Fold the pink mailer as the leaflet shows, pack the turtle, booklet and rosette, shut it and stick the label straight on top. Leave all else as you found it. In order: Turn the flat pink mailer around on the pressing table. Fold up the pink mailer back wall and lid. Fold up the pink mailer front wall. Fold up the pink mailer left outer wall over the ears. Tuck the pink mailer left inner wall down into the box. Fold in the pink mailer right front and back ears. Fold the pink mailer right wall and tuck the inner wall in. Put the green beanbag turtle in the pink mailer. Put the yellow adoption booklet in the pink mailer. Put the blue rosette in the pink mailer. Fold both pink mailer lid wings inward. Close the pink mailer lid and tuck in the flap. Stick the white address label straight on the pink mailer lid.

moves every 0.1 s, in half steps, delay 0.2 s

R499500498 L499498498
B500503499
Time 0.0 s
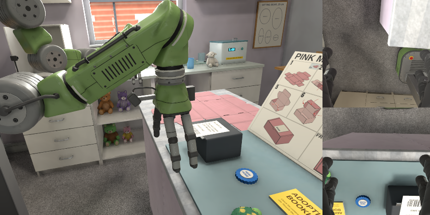C521 R502563352500600500472500596126t518426647i518574647m482574647r482426647e431528339 L459563536500600500527500404126t518574647i518426647m482426647r482574647e417525476

B499510497
B498520494
B498531491
B497540489
B497548487
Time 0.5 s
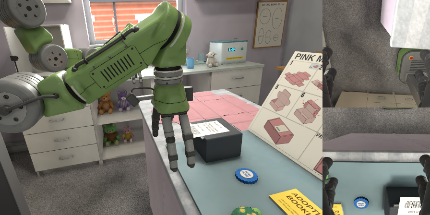C521 R499563356500600500474499597126t518426647i518574647m482574647r482426647e428528345 L459562540500600500526500403126t518574647i518426647m482426647r482574647e416525482

B496554485
R497498500 B496559483
B496561482
B496562482
B496560483
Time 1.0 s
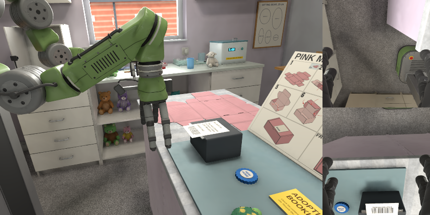C521 R488563377500600500479500598126t518426647i518574647m482574647r482426647e417528369 L458563563500600500521500402126t518574647i518426647m482426647r482574647e412525506

B496557484
B497553485
B497547486
B497538489
B497529492
